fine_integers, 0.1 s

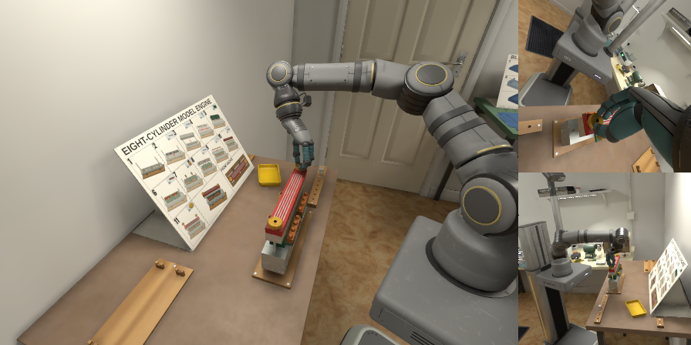R 448 31 179, 0 0 -100, -89 46 0, 14, tips 12 28 103, 19 54 104, 5 55 104. Base. Camera 151 532 521, 55 -63 -54, -76 -65 -1
44815,3090,17907,-16230,26820,25,1441,1183,2767,10272,1929,5396,10409,532,5539,10405,0,0,0

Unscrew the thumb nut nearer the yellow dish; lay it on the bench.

44874,2904,17213,-17188,26297,-8,3398,1285,1517,10474,1981,6301,10512,534,6259,10514,-19,-16,-3
